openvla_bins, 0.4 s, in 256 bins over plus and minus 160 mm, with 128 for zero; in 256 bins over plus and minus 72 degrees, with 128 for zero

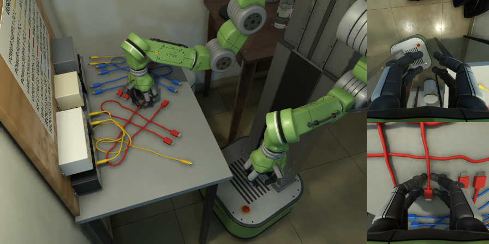R -155 -80 1123, -1 63 77, -87 -39 31, 3, tips 18 -7 148, 18 11 148, -18 17 146, -18 -16 146. L 232 169 880, -1 63 78, -98 15 -14, 20, tips 18 18 147, 18 -18 147, -18 -18 147, -18 18 147. Base. Camera 841, 0 -63 -78

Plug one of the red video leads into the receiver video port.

128 125 124 128 128 128 0 128 155 101 128 95 87 128 93 92 128 163 93 128 128 128 128 128 128 40 128 128 128 128 128 128 128 128 128 128 128 128 128 128 128
